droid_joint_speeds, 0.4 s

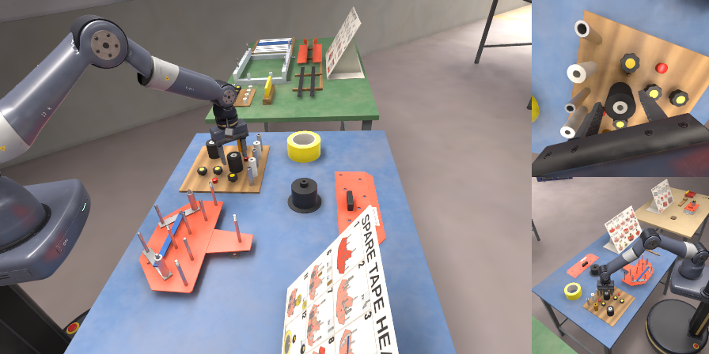R joints -32 69 53 0 57 102, 569 316 50, 0 0 -100, -94 -35 0, 64. Torso joints 576. Base. Camera 625 -569 625, 4 79 -61, 99 -12 -9

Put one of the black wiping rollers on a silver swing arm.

[0.00, 0.04, -0.01, 0.00, -0.03, 0.00, 0.42, 0.000, 0.000, 0.000, 0.000]
